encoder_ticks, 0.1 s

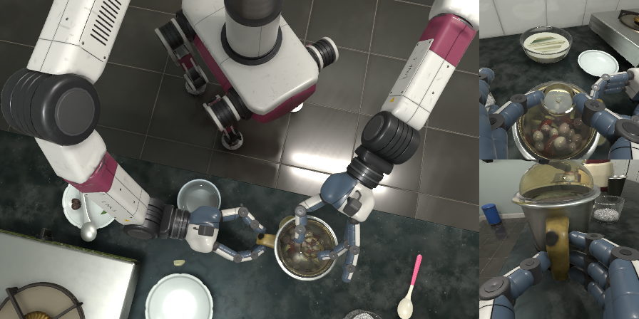R joints 93 53 20 79 -109 61 109, 573 -353 77, 67 72 -19, 73 -68 0, 17, tips 0 -18 144, 23 18 147, 0 17 147, -23 17 146. L joints 79 -6 81 54 104 14 -113, 637 -278 176, 35 -83 -43, -93 -38 -2, 32, tips 0 25 144, 23 -78 145, 0 -25 146, -23 -78 145. Torso joints 262. Camera 578 -401 947, -19 12 -98, 54 84 0
3107,2655,2280,2943,807,2743,3283,17,0,-18,144,23,18,147,0,17,147,-23,17,146,2951,1978,2975,2668,3232,2206,766,32,0,25,144,23,-78,145,0,-25,146,-23,-78,145,262

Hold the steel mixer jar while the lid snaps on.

3106,2654,2280,2940,806,2744,3286,1,0,8,131,23,3,141,0,1,141,-23,3,141,2936,1972,2990,2652,3241,2220,739,17,0,-4,131,23,-78,146,0,17,123,-23,-78,146,262
